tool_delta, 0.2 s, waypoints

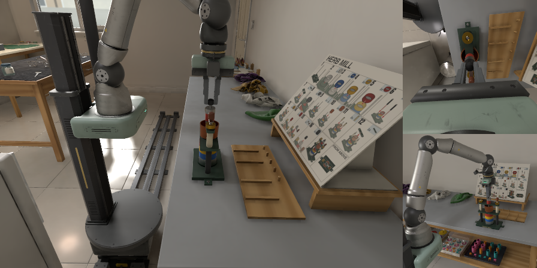R 34 209 608, 0 100 0, 100 0 1, 17. Base. Camera 1240, 1 47 88, 100 -3 0

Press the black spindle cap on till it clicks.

R500500489500500500483
